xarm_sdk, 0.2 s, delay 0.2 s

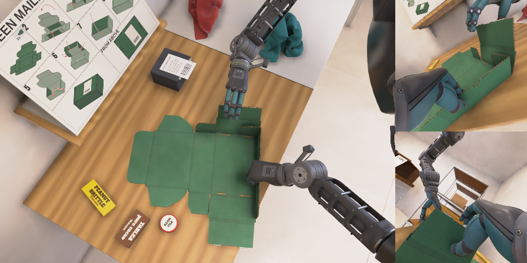R 363 15 139, 5 74 -68, 2 68 74, 58, tips 15 10 124, 21 84 126, 4 83 126, -12 84 122. L 262 181 57, 6 -8 -99, -100 7 -7, 0, tips 15 -39 124, 21 -51 126, 4 -50 125, -12 -48 122. Base. Camera 346 551 1138, 11 -41 -91, -98 -18 -4
right.set_servo_cartesian([363.1, 14.8, 139.4, 132.5, 1.0, 177.4])
right.set_gripper_position(517)
right.move_thumb(15.0, 10.0, 124.2)
right.move_index(21.0, 83.6, 125.7)
right.move_middle(4.1, 83.3, 125.6)
right.move_ring(-12.5, 84.0, 121.8)
left.set_servo_cartesian([261.7, 181.1, 57.3, -176.1, -4.5, -94.1])
left.set_gripper_position(0)
left.move_thumb(15.2, -39.1, 123.6)
left.move_index(20.9, -51.3, 125.9)
left.move_middle(4.3, -50.1, 124.7)
left.move_ring(-12.0, -47.7, 121.6)
base.move(0.0, 0.0, 0.0)

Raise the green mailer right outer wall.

right.set_servo_cartesian([358.4, 68.7, 136.8, 132.4, 0.9, 178.1])
right.set_gripper_position(503)
right.move_thumb(15.0, 11.6, 124.7)
right.move_index(20.9, 83.8, 125.7)
right.move_ring(-12.4, 83.5, 121.7)
left.set_servo_cartesian([259.4, 183.2, 52.3, -176.5, -4.3, -94.2])
left.move_thumb(16.1, -69.9, 107.6)
left.move_index(18.5, -26.3, 112.9)
left.move_middle(4.6, -45.4, 122.9)
left.move_ring(-11.4, -44.4, 120.0)
base.move(-0.1, 0.1, 0.0)
